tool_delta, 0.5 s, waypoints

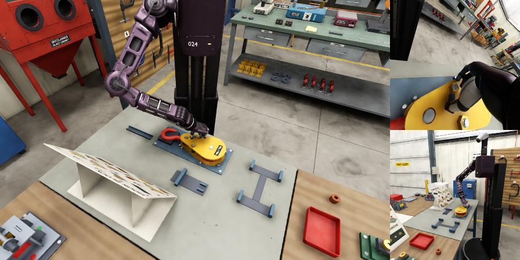R 36 726 673, 0 100 0, 95 0 32, 20, tips 13 17 90, 14 62 92, 5 37 62, -8 33 54, -18 33 48. Base. Camera 787, 1 71 71, 100 -2 0

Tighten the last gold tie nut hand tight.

R500500450t500500500i500500500m500500500r500500501l499499502 B500499501
